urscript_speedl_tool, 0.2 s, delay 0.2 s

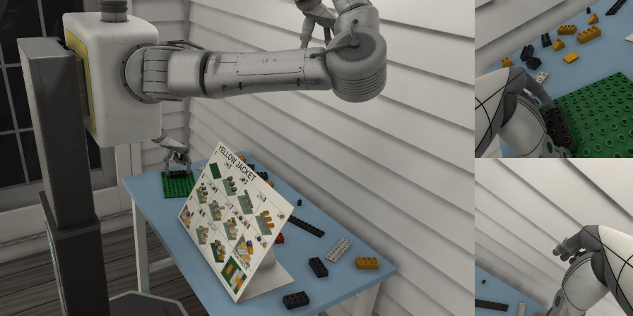R 223 244 1083, 0 100 0, 85 0 52, 104, tips 9 -10 133, 25 112 135, 7 113 135, -11 113 131. L -190 804 1414, 7 97 -24, -96 0 -27, 39, tips 12 -11 134, 18 -83 135, 7 -48 68, -11 -47 60. Base. Camera 1572, 3 46 89, 100 -6 0

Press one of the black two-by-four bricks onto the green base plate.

speedl(in_tool([0.002, -0.001, 0.000, 0.00, 0.00, 0.00]), a=5) # right
rq_move(0) # right
set_thumb([0.000, 0.000, 0.000]) # right
set_index([0.000, 0.000, 0.000]) # right
set_middle([0.000, 0.000, 0.000]) # right
set_ring([0.000, 0.000, 0.000]) # right
speedl(in_tool([0.003, 0.002, -0.022, 0.00, 0.00, 0.00]), a=5) # left
rq_move(156) # left
set_thumb([0.000, 0.000, 0.000]) # left
set_index([0.000, -0.006, 0.000]) # left
set_middle([0.000, 0.000, 0.000]) # left
set_ring([0.000, 0.000, 0.000]) # left
set_base([0.000, 0.000, 0.00])
